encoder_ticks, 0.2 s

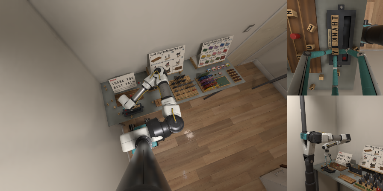R joints 86 15 -120 127 67 -69 -32, 333 59 61, 0 0 -100, -87 50 0, 20, tips 0 -19 199, 16 10 199, -10 6 197. Torso joints 485. Base. Camera 31 -21 1144, 34 -11 -93, -31 -95 0
3028,2217,688,3498,2812,1264,1682,20,0,-19,199,16,10,199,-10,6,197,485,0,0,2048

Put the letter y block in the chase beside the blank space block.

3024,2217,685,3496,2805,1267,1682,5,0,-14,198,12,4,197,-10,6,197,485,0,0,2048
